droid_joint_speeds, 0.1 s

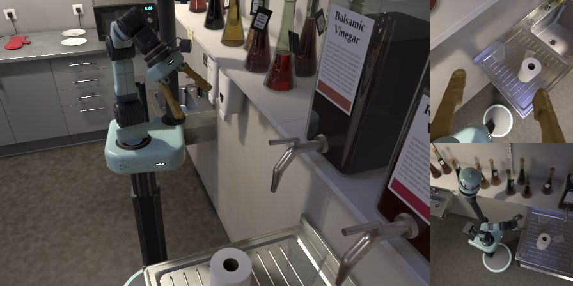R joints -18 -4 70 27 86 -19, 295 186 1484, 26 57 -78, 71 -66 -24, 100. Torso joints 967. Camera 1060 128 1885, -81 12 -57, 14 99 1

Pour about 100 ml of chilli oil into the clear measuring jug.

[-0.31, -0.06, 0.17, 0.33, -0.45, -0.40, 0.00, 0.000]
